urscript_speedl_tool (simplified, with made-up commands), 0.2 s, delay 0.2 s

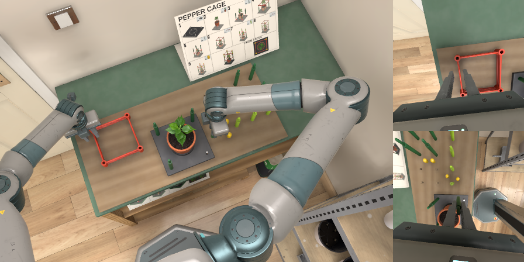R 61 1222 398, 0 100 1, 26 1 -96, 14. L -403 1347 411, 0 100 0, 91 0 40, 30. Base. Camera 1428, 0 95 30, 100 0 0

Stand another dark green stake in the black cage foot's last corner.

right: speedl(in_tool([-0.020, 0.030, 0.084, 0.00, -0.02, 0.04]), a=5)
right: rq_move(254)
left: speedl(in_tool([0.000, 0.000, 0.000, 0.00, 0.00, 0.00]), a=5)
left: rq_move(196)
set_base([0.000, 0.000, 0.00])
